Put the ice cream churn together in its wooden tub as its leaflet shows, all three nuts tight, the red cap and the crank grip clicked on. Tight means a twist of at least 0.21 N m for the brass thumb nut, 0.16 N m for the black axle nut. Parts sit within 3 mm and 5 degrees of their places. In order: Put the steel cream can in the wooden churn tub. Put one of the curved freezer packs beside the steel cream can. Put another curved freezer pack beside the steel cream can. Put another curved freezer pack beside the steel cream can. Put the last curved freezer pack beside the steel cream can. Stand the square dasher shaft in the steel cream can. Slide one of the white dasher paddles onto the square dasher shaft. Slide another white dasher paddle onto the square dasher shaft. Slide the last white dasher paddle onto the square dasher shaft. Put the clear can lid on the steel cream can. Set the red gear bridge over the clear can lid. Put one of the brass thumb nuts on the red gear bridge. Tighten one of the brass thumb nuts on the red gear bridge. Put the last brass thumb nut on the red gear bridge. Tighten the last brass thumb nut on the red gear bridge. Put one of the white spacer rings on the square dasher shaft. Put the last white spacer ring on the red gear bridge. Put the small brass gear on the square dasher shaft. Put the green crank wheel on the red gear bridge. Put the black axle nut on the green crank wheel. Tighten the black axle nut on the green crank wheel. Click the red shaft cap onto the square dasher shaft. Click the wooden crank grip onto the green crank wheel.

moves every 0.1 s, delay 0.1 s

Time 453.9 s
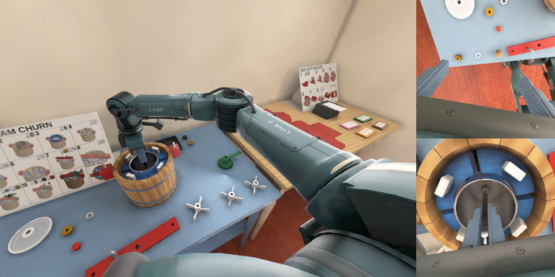C539 R438603343499600500546500411009e513541328 L385562274500600500599500511111e380500199 E474539

hold
hold
R500500500500500500500
hold
hold
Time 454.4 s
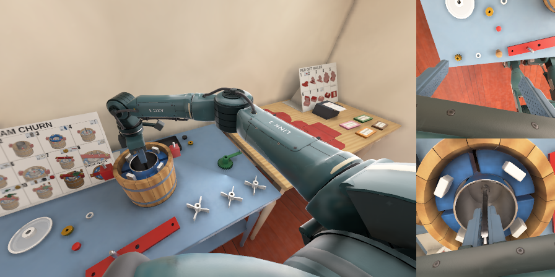C539 R438603343499600500546501411009e513542328 L385562274500600500599500511111e380500199 E474539

hold
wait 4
R500500500500500500516
hold
hold
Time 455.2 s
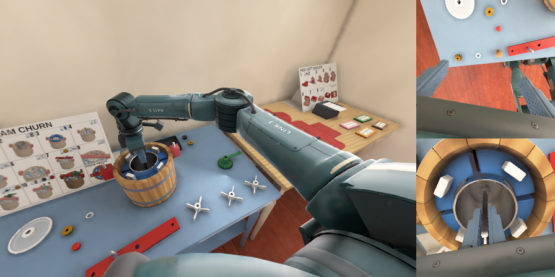C539 R438603343499600500546501411014e513542328 L385562274500600500599500511111e380500199 E474539

hold
R500498500
R500493500500500499500
R501483500
